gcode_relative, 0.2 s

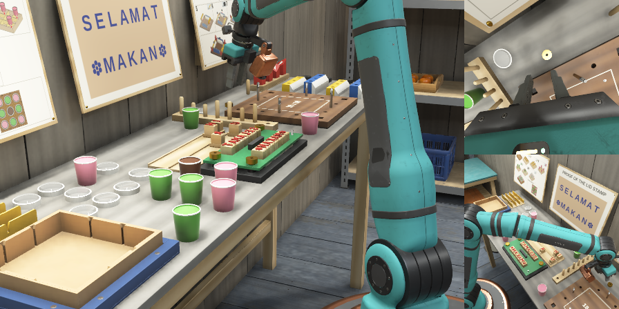R 641 -507 89, 25 -10 -96, -32 -95 2, 36. Camera -34 1165 455, 36 -88 -31, -93 -38 -1

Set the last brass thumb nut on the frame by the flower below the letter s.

G91 G1 X10.0 Y-13.8 Z-9.4 A0.3 B-0.8 C-1.8 S36.2
